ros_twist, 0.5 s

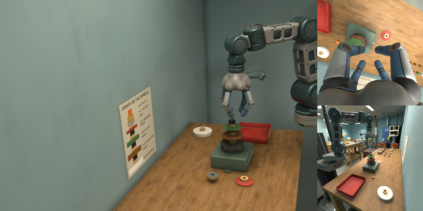R 483 230 257, 1 0 -100, 41 91 0, 44, tips 0 -32 157, 31 0 157, 0 32 157, -32 0 157. Base. Camera 217 1485 724, 41 -86 -32, -91 -41 -8

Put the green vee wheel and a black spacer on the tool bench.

twist: {linear: {x: 0.053, y: -0.107, z: -0.019}, angular: {x: 0.00, y: 0.00, z: 0.00}}
gripper: {position: 0.044}
thumb: {thumb_x: 0.000, thumb_y: 0.000, thumb_z: 0.000}
index: {index_x: 0.000, index_y: 0.000, index_z: 0.000}
middle: {middle_x: 0.000, middle_y: 0.000, middle_z: 0.000}
ring: {ring_x: 0.000, ring_y: 0.000, ring_z: 0.000}
cmd_vel: {linear: {x: 0.000, y: 0.000}, angular: {z: 0.000}}
